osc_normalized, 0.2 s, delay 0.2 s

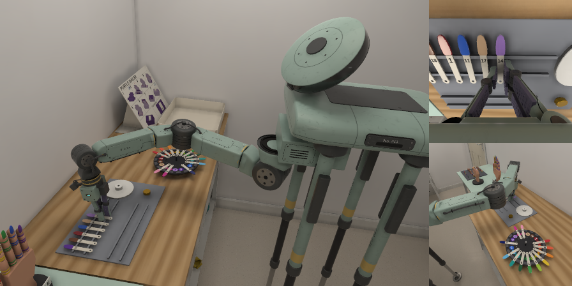R 812 115 30, -14 0 -99, -3 -100 0, 12. Base. Camera 358 928 853, 7 -86 -50, -99 -12 7

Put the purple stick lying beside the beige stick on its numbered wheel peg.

[-0.010, -0.020, 0.098, -0.001, 0.002, 0.024, 0.84, 0.000, 0.000, 0.000]
